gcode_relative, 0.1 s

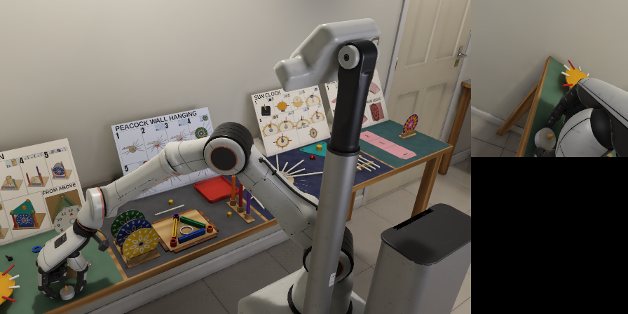R 505 556 23, 1 0 -100, 17 98 0, 23, tips 21 36 176, 22 99 177, 9 62 103, -14 58 92, -30 56 83. Base. Camera -440 625 923, 73 -49 -48, -55 -84 2

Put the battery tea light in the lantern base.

G91 G1 X0.0 Y0.0 Z0.0 A0.0 B0.0 C0.0 S26.8
M100 (thumb) -0.5 -3.9 0.4
M100 (index) -0.4 3.3 0.4
M100 (middle) 0.0 0.5 2.6
M100 (ring) -0.1 0.1 2.2
M100 (little) -0.5 -0.5 2.2
